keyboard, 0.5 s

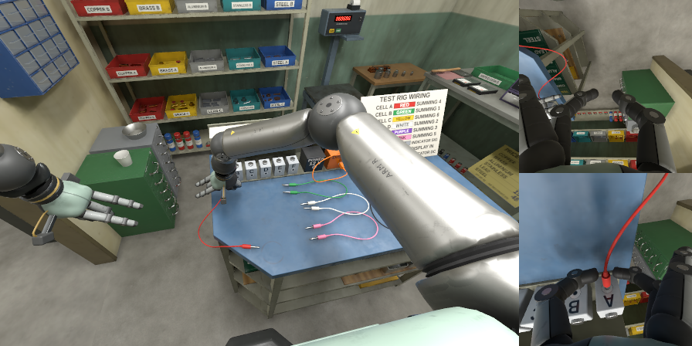R -140 630 510, -16 94 31, -98 -11 -18, 18, tips 0 -19 129, 23 99 133, 0 17 131, -23 99 133. L -414 461 281, 0 98 21, -100 1 -2, 20, tips 0 19 144, 23 -103 129, 0 -18 146, -23 -102 129. Base. Camera 1514, 0 72 69, 100 0 0

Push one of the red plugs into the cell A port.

R> x10 thumb 0 6 -2 index 0 -1 1 middle 0 -7 -2 ring 0 -1 1
